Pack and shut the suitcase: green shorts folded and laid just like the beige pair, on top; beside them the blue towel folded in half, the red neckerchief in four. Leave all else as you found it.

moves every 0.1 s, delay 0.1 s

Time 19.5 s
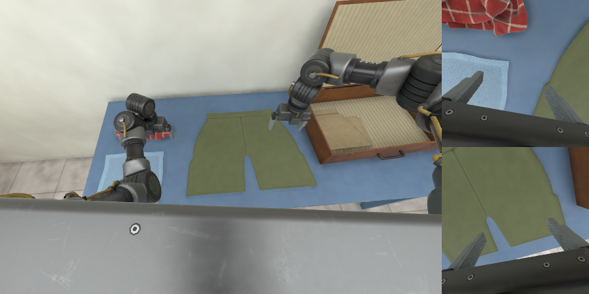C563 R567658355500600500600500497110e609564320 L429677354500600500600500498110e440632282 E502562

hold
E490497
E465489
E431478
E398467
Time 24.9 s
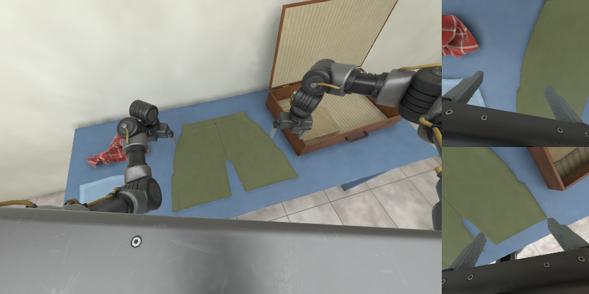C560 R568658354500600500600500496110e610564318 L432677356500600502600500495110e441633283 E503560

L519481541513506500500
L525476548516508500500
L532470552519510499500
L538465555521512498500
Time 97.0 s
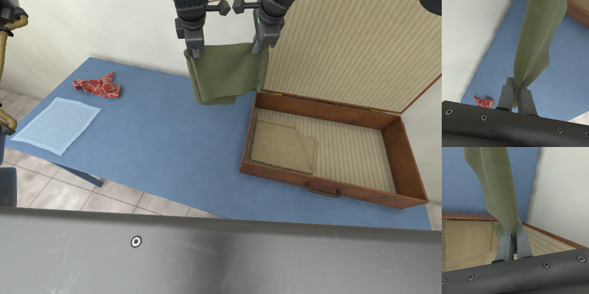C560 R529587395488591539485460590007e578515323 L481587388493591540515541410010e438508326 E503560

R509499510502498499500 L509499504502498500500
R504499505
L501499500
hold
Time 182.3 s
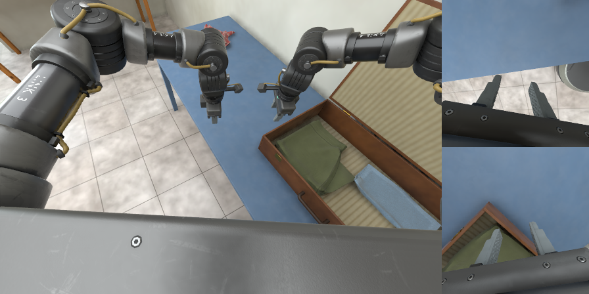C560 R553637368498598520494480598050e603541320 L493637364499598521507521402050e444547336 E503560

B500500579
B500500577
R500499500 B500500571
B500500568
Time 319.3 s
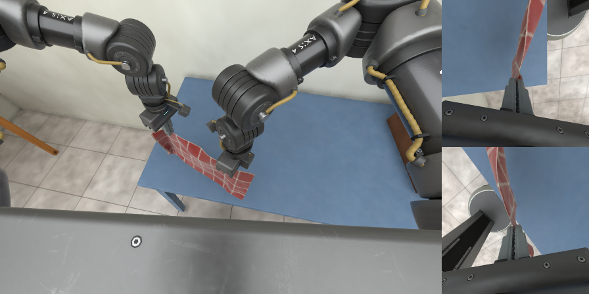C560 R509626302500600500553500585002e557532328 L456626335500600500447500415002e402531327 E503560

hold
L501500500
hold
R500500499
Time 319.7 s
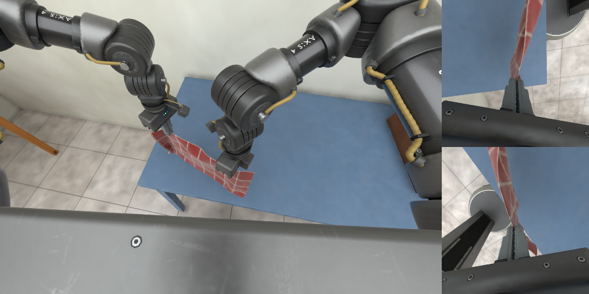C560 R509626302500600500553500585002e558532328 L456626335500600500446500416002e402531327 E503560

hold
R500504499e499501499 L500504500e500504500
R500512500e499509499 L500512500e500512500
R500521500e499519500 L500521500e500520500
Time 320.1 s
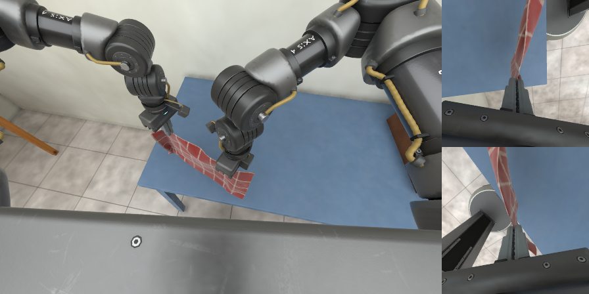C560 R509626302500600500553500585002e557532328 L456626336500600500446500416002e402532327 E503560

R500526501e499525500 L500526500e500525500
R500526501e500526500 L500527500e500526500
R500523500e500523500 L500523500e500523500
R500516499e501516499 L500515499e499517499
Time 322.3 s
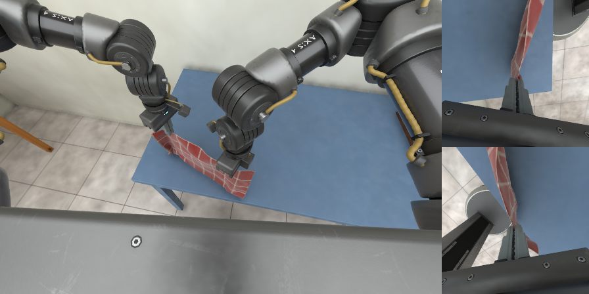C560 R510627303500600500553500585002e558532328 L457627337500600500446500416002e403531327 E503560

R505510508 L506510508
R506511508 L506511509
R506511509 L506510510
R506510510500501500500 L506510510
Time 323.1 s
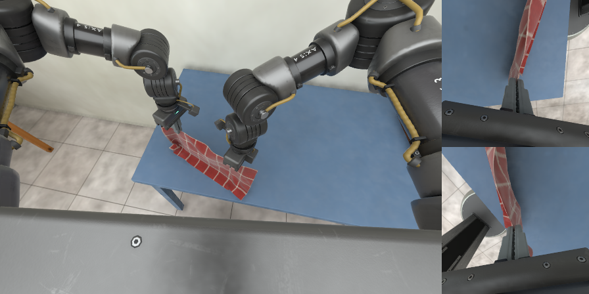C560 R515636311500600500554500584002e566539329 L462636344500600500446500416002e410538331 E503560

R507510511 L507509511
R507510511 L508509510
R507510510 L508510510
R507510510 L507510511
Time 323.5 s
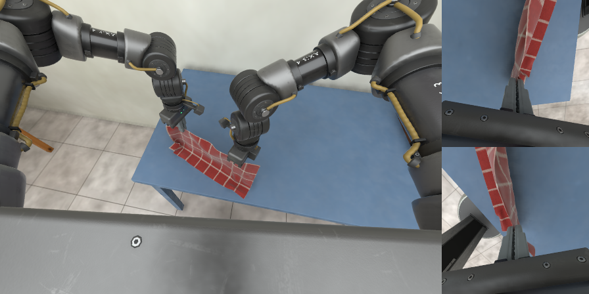C560 R517639315500600500554500584002e569541330 L464639348500600500446500416002e413540332 E503560

R507510510 L506510511
R507510510 L506510510
R507510510 L507510510
R506510510 L507510510
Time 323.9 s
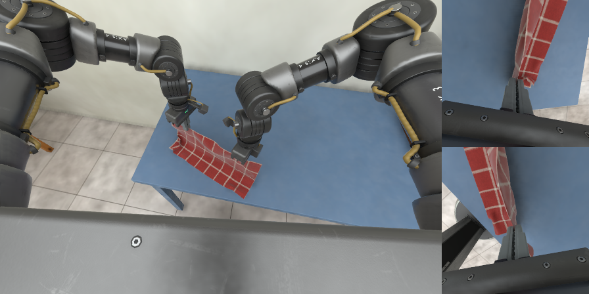C560 R521644320500600500554500584002e573545330 L467644353500600500446500416002e418545333 E503560

R507511510 L507511510
R507511510 L506511509
R507511510 L506511510
R506511510 L506511510
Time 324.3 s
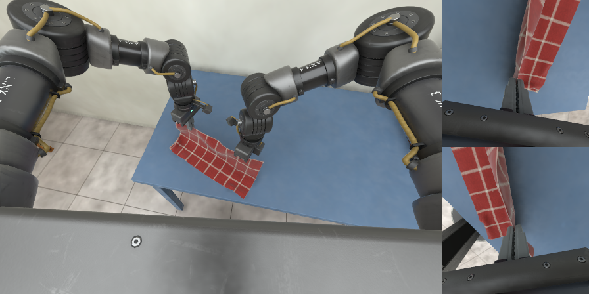C560 R523648324500600500554500584002e575549329 L470648357500600500446500416002e423548334 E503560

R506511510e502504500 L507511509
R506510510 L507510509e513505501
R506510509 L506511510
R507511509 L506511510
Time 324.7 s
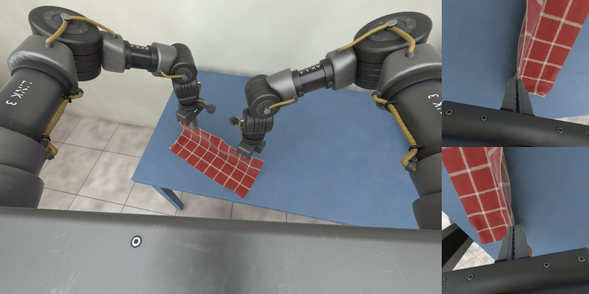C560 R526653328500600500554500584002e577551329 L473653362500600500446500416002e428551334 E503560

R507513509 L506512509
R506512510 L507511510
R506511509 L506511510
R506510509 L506511509
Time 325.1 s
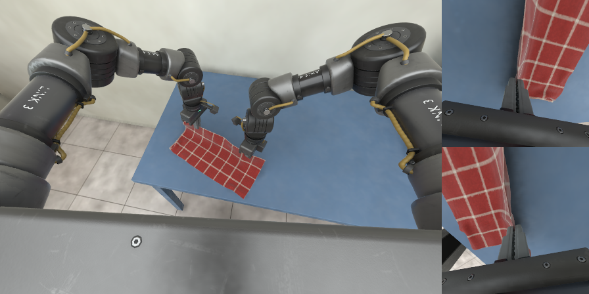C560 R528658332500600500554500584002e578554329 L475658365500600500446500416002e434556334 E503560

R506511509 L506511509
R506511509 L507511509
R507511509 L506511510
R507511510 L507511510
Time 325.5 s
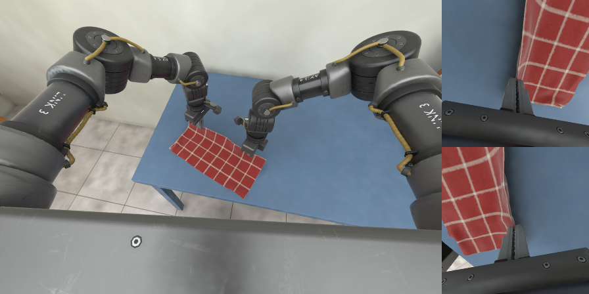C560 R531663336500600500554500584002e580558328 L478663369500600500446500416002e440560334 E503560

R506511510 L506511509
R506511510 L506511509
R506511510 L506511510
R507511509 L507511510
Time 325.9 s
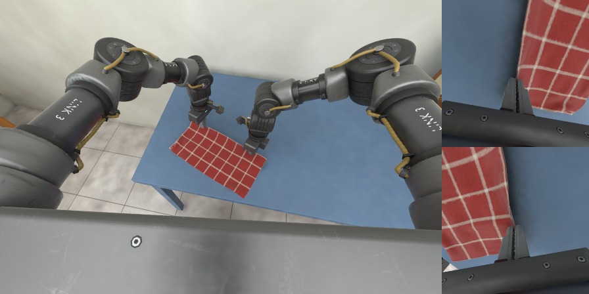C560 R533668340500600500554500584002e580561328 L480668373500600500446500416002e447565333 E503560

R506510508 L506509509
R505508508 L505508508
R504506506 L504507506
R502504504 L503504504
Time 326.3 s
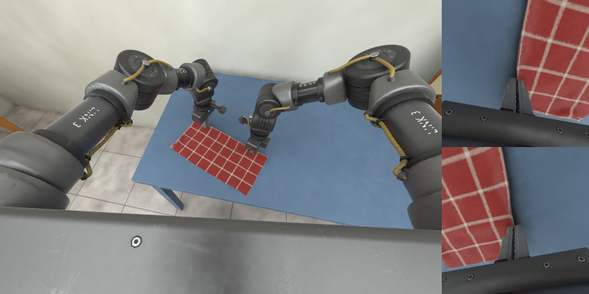C560 R535671343500600500554500584002e581563328 L482671377500600500446500416002e454570331 E503560

R501502502 L501502502
hold
hold
hold
R501500501500499500515 L500500501500500500515
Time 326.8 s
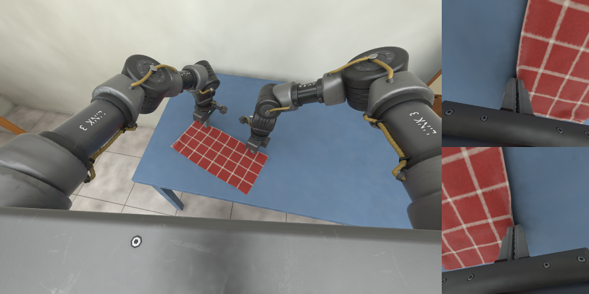C560 R536672344500600500554500584002e581564328 L483672377500600500446500416002e456571330 E503560

R502501502500499499518 L501501502500500500518
R503501505 L502501505
R504500507500500500512 L504500507500500500505
R505500508 L505500507
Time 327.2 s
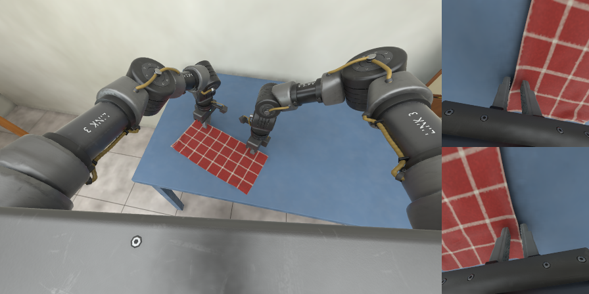C560 R537672345501600500553500585025e580564328 L484672379500600500446500416025e460573329 E503560

R505499506 L505500506e520513490
R503498503 L503498504e513508494
R501496501500500500505 L502496501500500500505
R499494500 L499494500
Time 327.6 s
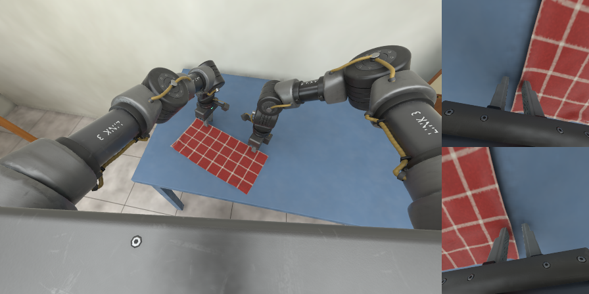C560 R538671347500600500553500585030e581563328 L485671381500600500447500416030e465575326 E503560

R499492500500500500503 L499492500500500500503
R500489500e499488502 L500489500
R500487500e500487502 L500487500
R500487500 L500487499
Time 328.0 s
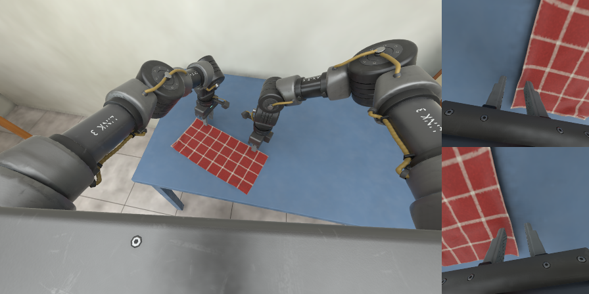C560 R538668347500600500553500585033e581560328 L485668381500600500447500415033e463572328 E503560

R500488500500500500503 L500487500500500500503
R500490500 L500489500
R500493500 L500493500
R500496500 L500496500
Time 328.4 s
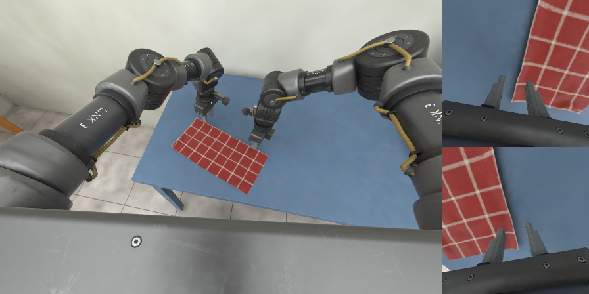C560 R538663347500600500553500585036e582556328 L485663381500600500446500416036e460567330 E503560

hold
hold
hold
R500498499500498500500 L498500495500497499500
R499497499500495500500 L497498491500494499500
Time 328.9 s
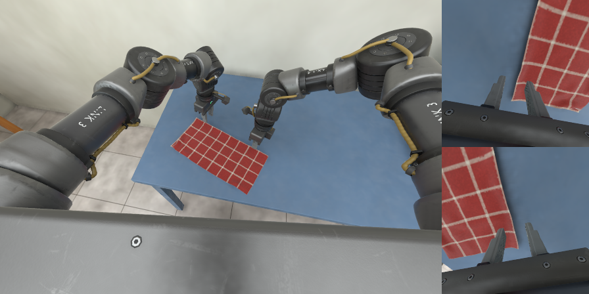C560 R538662347500600500552500585036e582555328 L485662380500600500448500415036e457566331 E503560

R498495499500491501500 L496495487500491499500
R496494498500488501503 L496494483500489498503
R496494498500486502500 L495494479500486498500
R495494498500484502500 L494494477500484497500
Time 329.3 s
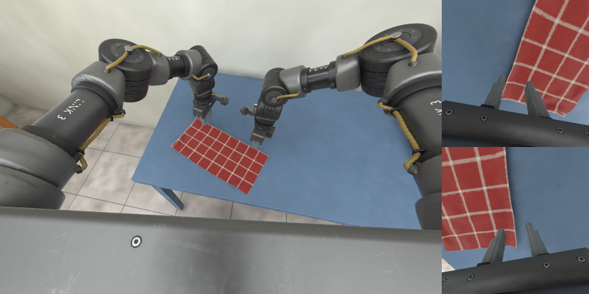C560 R537660347498600500538501592036e583553328 L483660374502600500462501408036e444563333 E503560

R494494499500483502500 L494494477500483497500
R493494500500483501500 L494494477500483497500
R492495500500483502500 L495495478500483497500
R492496500500482502500 L495496479500482497500
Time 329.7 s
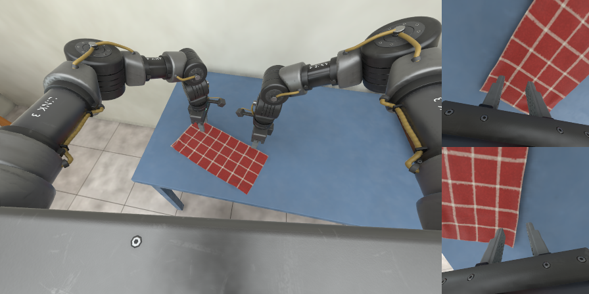C560 R534658346496600499515501599039e582551329 L481658365506600502485503401039e430564333 E503560

R492497500500483502500e492492502 L496497479499482497500
R491497501500483502503 L496498479499483497503
R490497502500483502500 L496498481500483497500
R490498501499483502504 L496499481500483498504
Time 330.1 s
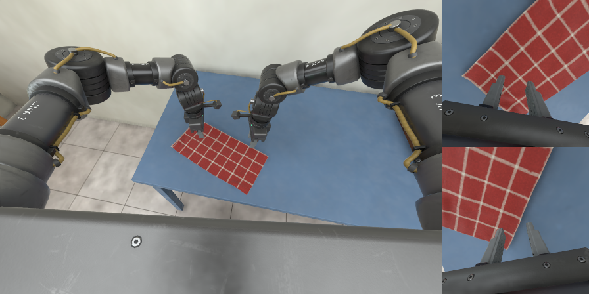C560 R531657347494600498493502600042e579549329 L479657357509600504507503400040e422566332 E503560

R489498502500483502500 L497498482499483498500
R489499503500483502500 L497499483499483497500
R489499503500483502500 L497499484500483497500
R488499502500483502500e493505502 L497500485500483497500
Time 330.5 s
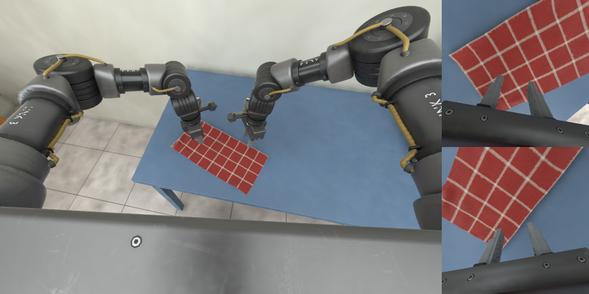C560 R526657348492600496469502595043e576548329 L478657350512599506531502405043e415569330 E503560

R488499503500483501500e491506501 L498499486500483497500
R489500502500483502503e490502502 L498500486500483498503
R488499503500483502500e487499502 L499500486500483498500
R487500503500483502500e488503501 L500500487500483498500e496500499
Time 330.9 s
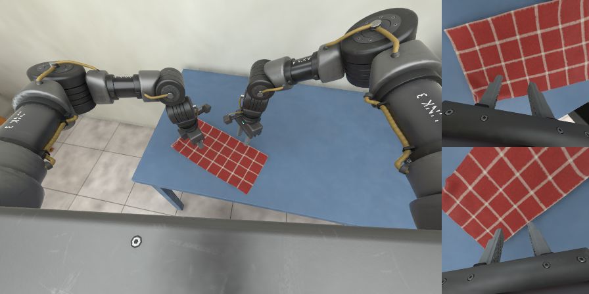C560 R521656349491599493444501583046e570549330 L477657343513599510556501417046e410572328 E503560

R485501504500485501500e486508500 L504501486500485498500e502496502
R483503506499487501500 L510503485501487499500e510497504
R480505508499488501500 L517506483501488499500
R478507509499488501500 L522507482501488499503
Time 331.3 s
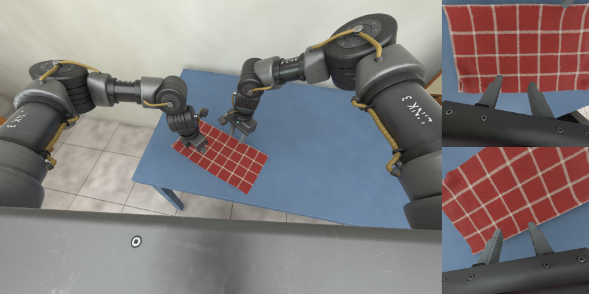C560 R514657351491599490429500570046e563552330 L481657337513598514572500430046e414572329 E503560

R479510509499488501503 L523509483501488499500e528506504
R480512509499488501500e472519496 L522511485501488499500e531502504
R486512506500488501500e480521496 L516512489501488499500e524504502
R492513503500490501500e485520497 L511513493500490499500
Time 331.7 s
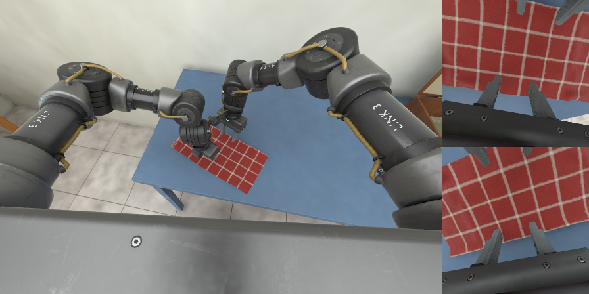C560 R506662354492599487418500557049e551558328 L489662332512598517583500444049e425574330 E503560

R496515502500494500500e489517495 L505515497500494500500
R499517501e492518496 L501517499
R500515500e496516496 L500515500
R501511500e499512497 L500511500
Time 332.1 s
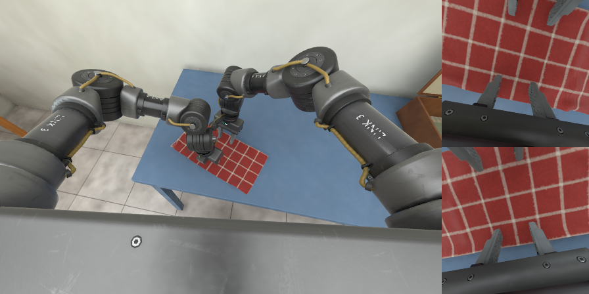C560 R505668355492599486415501552049e548565326 L491668331511598518586500448049e427579329 E503560

hold
R500502499
hold
L499500500
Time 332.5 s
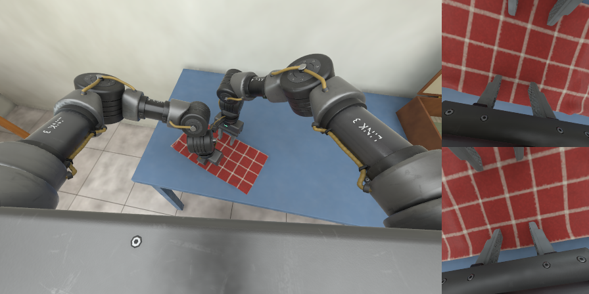C560 R505669355492599487415500552049e548567326 L491669331511598518585500448049e427580329 E503560

hold
R500501500 L500501500
R500502500 L501502500
R500503500 L501503500
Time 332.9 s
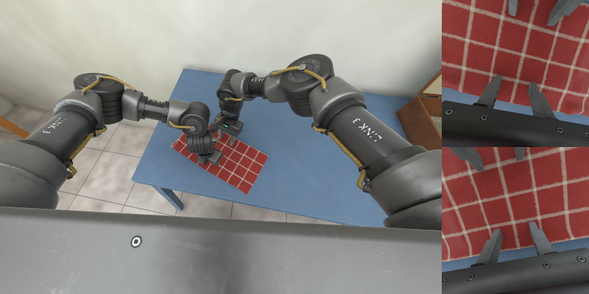C560 R505670355492599487415500552049e547567326 L491670331511598518585500448049e427580329 E503560

R500503500 L500503500
R500503499 L500502500
R500502499 L500502501
R500502500 L501502500
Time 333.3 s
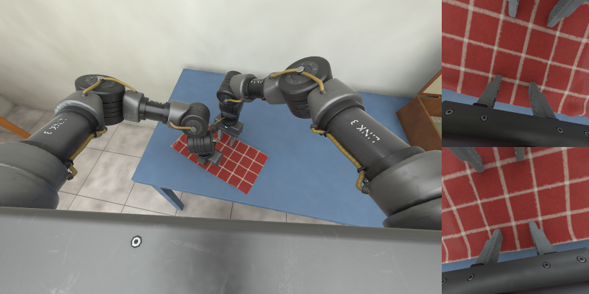C560 R505671354492599487415500552049e547568326 L491671331511598518585500448049e427581329 E503560

R500502500 L501503500
R499502499 L501503500
R499502499500500500494 L500502500500500500495
R500503500 L500502500
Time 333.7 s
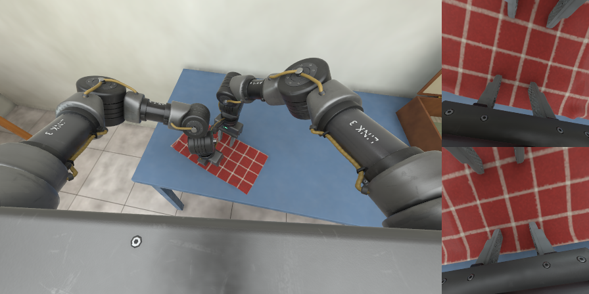C560 R505672354492599487415500552049e547569325 L491672331511598518585500448049e427582328 E503560

R500503500 L500502501
R500503499 L500503501
R500502499500500500496 L500502501500500500495
R500503499 L500503500
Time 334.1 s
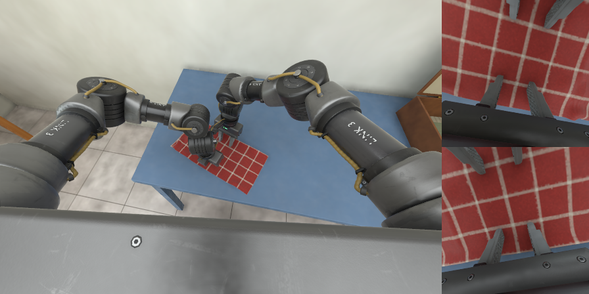C560 R505673355492599487415500552039e546570325 L491673332511598518585500448039e427582328 E503560

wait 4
L500502500
hold
hold
R500502499
L500503501
hold
L500502500
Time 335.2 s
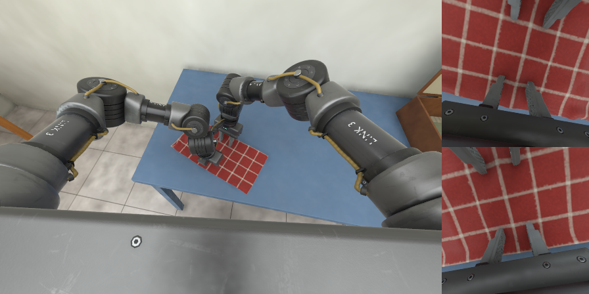C560 R505673355492599487415500552039e546570326 L491673332511598518585500448039e427582328 E503560

R500503499
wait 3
L500503501
R500502499
hold
R500503500 L500502500
hold
hold
L500503501
hold
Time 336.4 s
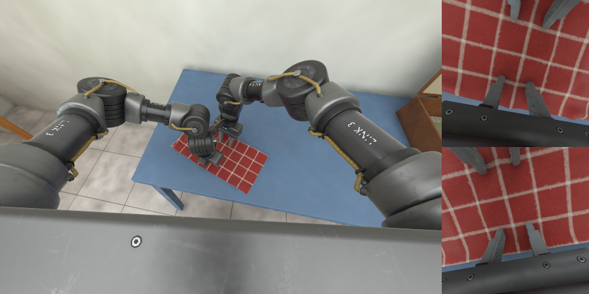C560 R505673355492599487415500552039e546570326 L491673332511598518585500448039e427582328 E503560

hold
hold
hold
hold
hold
L499502500
hold
L500503501
R500502500
hold
R500503500
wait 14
R500502500500500500495 L500502500500500500495
R500503500
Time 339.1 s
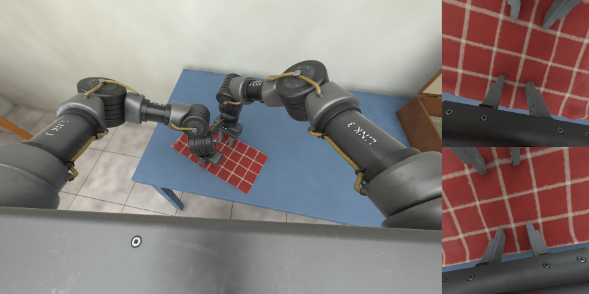C560 R505673355492599487415500552039e546570326 L491673332511598518585500448039e427582328 E503560

L500503501
hold
R501503499499500500495 L499503500500500500495
hold
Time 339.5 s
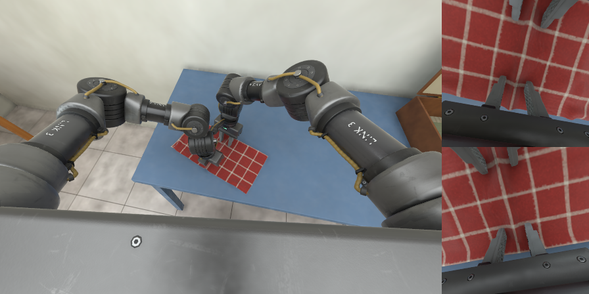C560 R505673355492599487415500552030e546570326 L491673332511598518585500448029e427582328 E503560

R501503499500500500495 L499503500500500500495
hold
R500503500500500500497 L500503500500500500497
R500503500499500500500
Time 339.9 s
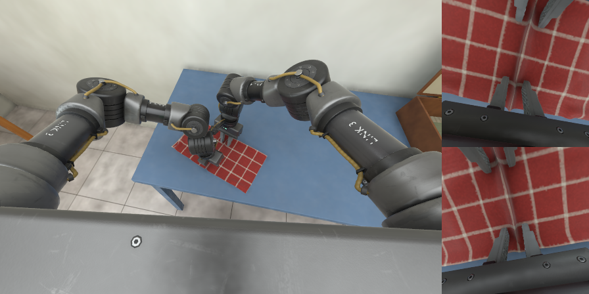C560 R505673355492599487415500552025e547570326 L491673332511598518585500448025e427582328 E503560

R500503500499500500497 L500503500500500500497
hold
R500503500500500500495 L499503501500500500495
hold
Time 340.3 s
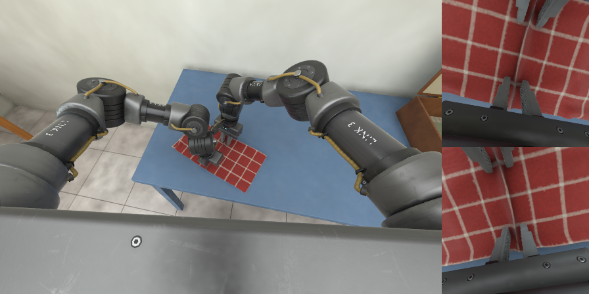C560 R505673355492599487415500552015e546570326 L491673332511598518586500448015e427583328 E503560

R501503499500500500495 L499503500500500500495
hold
R500503500499500500497 L500503500499500500497
hold
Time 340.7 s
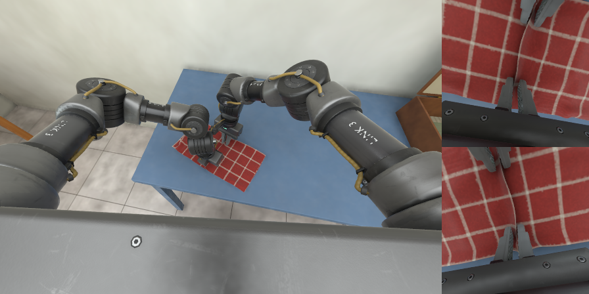C560 R505673355492599487415500552005e547570326 L491673332511598518586500448006e427583328 E503560

R500503500500500500495 L500503501500500500495
hold
hold
hold
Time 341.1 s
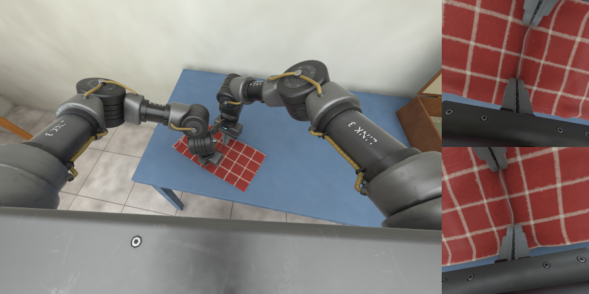C560 R505673355492599487415500552002e547570326 L491673332511598518586500448002e427583328 E503560

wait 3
L499502500
hold
L500503501
hold
hold
R500500500 L500500501
R501496500499499500500 L500496501500500501500
R501491500 L500491501
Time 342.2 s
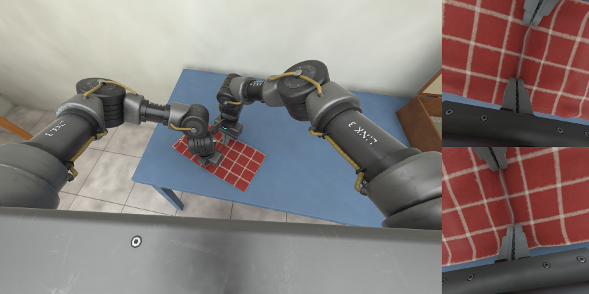C560 R505673355492599487415500552002e547570326 L491673332511598518586500448002e427583328 E503560

R500486500 L500486500
R500482499 L500482499
R500479500 L500480499
R500479500 L500479500
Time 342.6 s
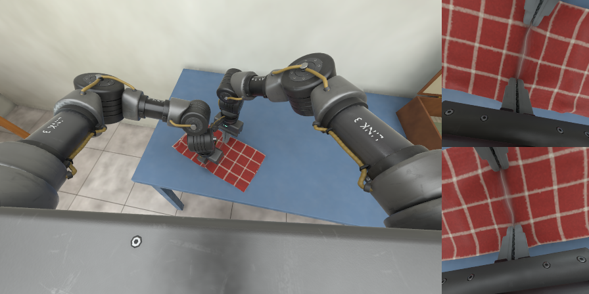C560 R505668354492599487414500552002e549566327 L491668331511598518586500448002e427579329 E503560

R500479500 L500480500
R501480500 L500480500e504476507
R500479500 L500479500e506470508
R500479499 L500478500e504471507
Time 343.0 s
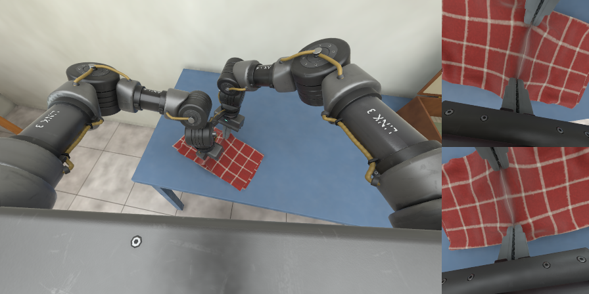C560 R505659354492599487414500552002e552559328 L491659331511598518586500448002e427573331 E503560

R500479500 L500479500e504474505
R500479500 L500480500e504472505
R500480500 L500480500e504477503
R500482500 L501481500e503481502
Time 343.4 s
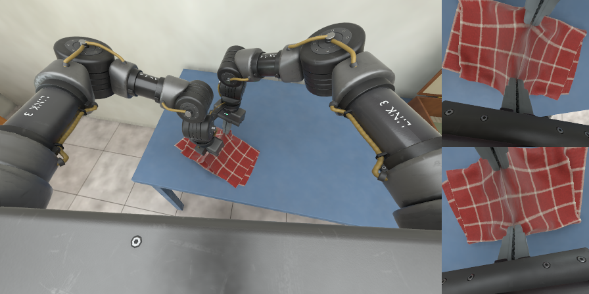C560 R505650354492599486414500552002e554552329 L491649332511598518586500448002e429558334 E503560

R500484500 L501484499
R500488500 L500488500
R500491500 L499492500
L500495500
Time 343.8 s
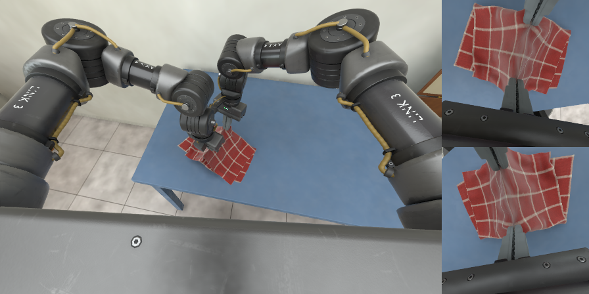C560 R505644354492599486414500552002e555549329 L491644331511598518586500448002e429554335 E503560

hold
R500500500
hold
hold
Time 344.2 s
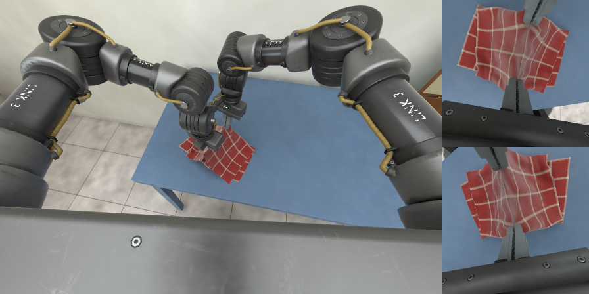C560 R505643354492599486414500552002e555548329 L491643331511598518586500448002e429554334 E503560

hold
R501500502 L501500502
R503500504501500499500 L503501505
R505501507502500498500 L505501508
R507502510503500498500 L507502510
R507503511504500498500 L507504511
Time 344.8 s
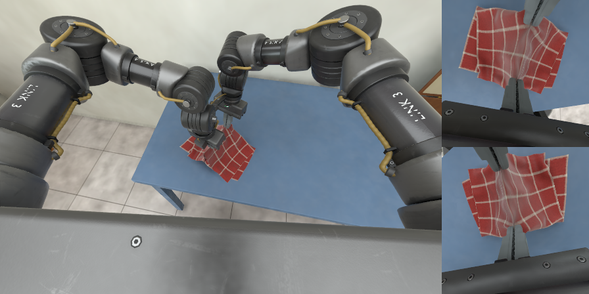C560 R506643356493599487414501552002e554548329 L492643333511598518586500448002e430554335 E503560

R507504511504500498500 L507505511
R506506509504500498500 L506506509
R505507507503500498500 L505507507
R503509505502500499500 L503509505501500499500
